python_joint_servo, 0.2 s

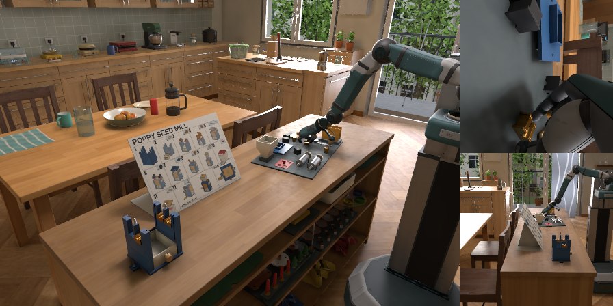R joints 96 68 89 -25 -54, -29 -649 824, -52 -30 -80, 56 -83 -5, 20, tips 15 23 124, 15 72 126, 6 43 74. Torso joints 739. Base. Camera 1423 82 1474, -69 -60 -42, -66 75 1
arm.servo_j([1.680, 1.181, 1.555, -0.434, -0.940])
arm.gripper.move(0.020)
arm.move_thumb(0.015, 0.023, 0.124)
arm.move_index(0.015, 0.072, 0.126)
arm.move_middle(0.006, 0.043, 0.074)
torso.move(0.739)
base.move(0.000, 0.000, 0.000)

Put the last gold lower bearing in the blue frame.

arm.servo_j([1.680, 1.179, 1.551, -0.422, -0.934])
